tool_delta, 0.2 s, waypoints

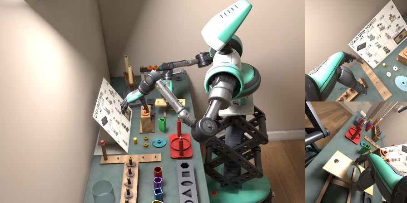R 25 1137 1740, 0 100 0, -14 0 -99, 69, tips 15 5 125, 23 89 126, 6 89 125, -10 41 57, -21 40 52. L -152 918 1346, 0 100 0, 98 0 -21, 96, tips 15 12 123, 21 -106 124, 4 -106 125, -12 -107 122, -28 -104 102. Base. Camera 1226, -4 54 84, 100 8 0

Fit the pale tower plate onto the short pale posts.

R476480459500500516485t501522499i499489500m500489499r499500500l500500500 L500500500 B500500500
